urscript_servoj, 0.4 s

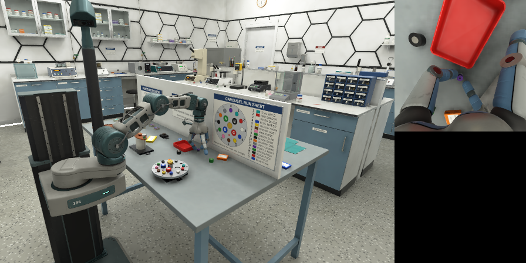R joints -62 -33 54 51 0 76 25, 92 664 878, 0 0 -100, 35 94 0, 21, tips 0 -20 157, 124 0 138, 0 20 158, -124 0 138. Torso joints 539. Base. Camera 1041 -138 1407, -73 60 -33, 64 77 2
servoj([-1.0849, -0.5744, 0.9387, 0.8849, 0.0041, 1.3203, 0.4398])
rq_move(222)
set_thumb([0.000, -0.020, 0.157])
set_index([0.124, 0.000, 0.138])
set_middle([0.000, 0.020, 0.158])
set_ring([-0.124, 0.000, 0.138])
set_torso([0.539])
set_base([0.000, 0.000, 0.0000])

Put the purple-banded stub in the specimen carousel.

servoj([-1.0781, -0.5825, 0.9454, 0.8981, 0.0018, 1.2978, 0.4429])
rq_move(226)
set_thumb([0.000, -0.017, 0.157])
set_middle([0.000, 0.017, 0.158])
set_base([0.000, 0.000, 0.0002])
